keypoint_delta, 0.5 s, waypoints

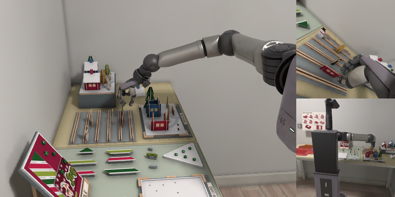R -79 526 1060, -1 100 0, -98 0 22, 14, tips 13 26 104, 20 53 105, 5 53 105, -9 34 55. Base. Camera 614, 1 43 90, 100 -1 0

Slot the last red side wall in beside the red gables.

R481523488505500508494500493t500500500i500500500m500500500r500500500 B500500500
